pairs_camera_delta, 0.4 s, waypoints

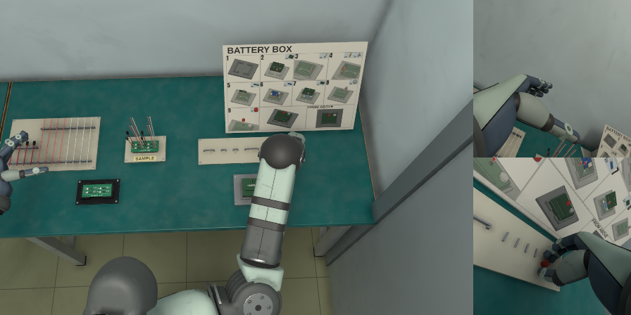R 169 -23 1388, 0 40 91, 30 -87 39, 18, tips 12 24 104, 20 54 105, 5 55 105, -8 33 55. L -457 -11 976, 80 -51 33, 58 79 -20, 81, tips 13 10 103, 18 -89 104, 3 -89 105, -11 -90 102. Base. Camera 1279, 0 -40 -92

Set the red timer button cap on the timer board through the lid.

R: position x=+0 y=+0 z=+0 rotation rx=+0.0 ry=-0.1 rz=+0.0 grip=-11 thumb thumb_x=+0 thumb_y=+5 thumb_z=+0 index index_x=+0 index_y=-6 index_z=+0 middle middle_x=+0 middle_y=-6 middle_z=+0 ring ring_x=+0 ring_y=+0 ring_z=+0 | L: position x=+0 y=+0 z=+0 rotation rx=+0.1 ry=+0.0 rz=+0.0 | base forward=+0 left=+0 turn_left=+0.0
